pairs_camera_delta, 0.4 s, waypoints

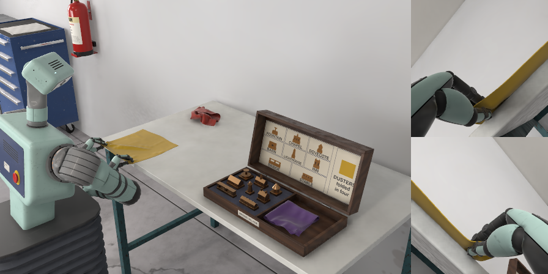R -325 104 1983, 73 -3 69, 20 -95 -25, 0, tips 12 36 106, 18 41 105, 4 41 106. L -470 36 2136, 73 -2 68, -20 95 24, 0, tips 13 -35 105, 18 -43 106, 4 -39 106. Base. Camera 953, -3 -90 -43

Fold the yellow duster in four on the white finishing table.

R: position x=+0 y=-2 z=+0 rotation rx=-0.6 ry=-0.2 rz=+0.4 thumb thumb_x=+4 thumb_y=+32 thumb_z=-15 index index_x=-3 index_y=-19 index_z=-10 middle middle_x=+0 middle_y=-12 middle_z=-7 | L: position x=+0 y=-3 z=-1 rotation rx=-0.2 ry=-0.2 rz=+0.5 thumb thumb_x=+3 thumb_y=-28 thumb_z=-14 index index_x=-3 index_y=+20 index_z=-10 middle middle_x=+1 middle_y=+10 middle_z=-6 | base forward=+0 left=+0 turn_left=+0.0
